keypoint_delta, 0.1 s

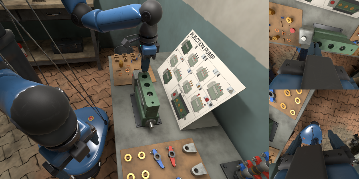R -136 409 123, 0 100 0, -56 0 -83, 94. L 56 394 492, 0 100 1, 18 1 -98, 5. Base. Camera 590, 2 74 67, 100 -3 0

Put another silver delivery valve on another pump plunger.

R500500500 L505499456500499504502500494 B500500500
